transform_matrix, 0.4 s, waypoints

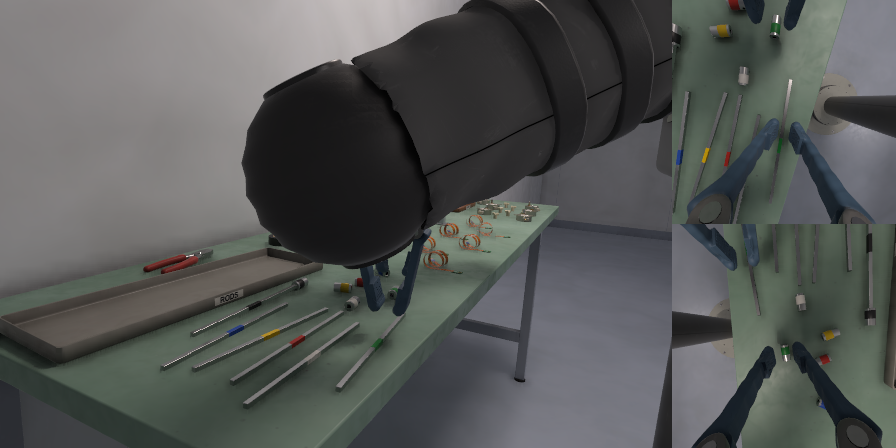R 451 -79 856, -2 26 -97, 100 6 0, 28. L 403 76 851, 1 -21 -98, -100 -6 0, 17. Camera 189 665 1067, 44 -88 -18, -89 -46 4
right matrix: -0.057 0.998 -0.017 0.451 0.964 0.059 0.259 -0.079 0.259 -0.002 -0.966 0.856; gripper: 0.028
left matrix: 0.057 -0.998 0.014 0.403 -0.976 -0.058 -0.208 0.076 0.209 -0.002 -0.978 0.851; gripper: 0.017

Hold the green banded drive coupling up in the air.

right matrix: -0.054 0.998 -0.017 0.452 0.966 0.056 0.254 -0.079 0.254 -0.003 -0.967 0.835
left matrix: 0.061 -0.998 0.016 0.403 -0.976 -0.063 -0.210 0.076 0.210 -0.003 -0.978 0.831
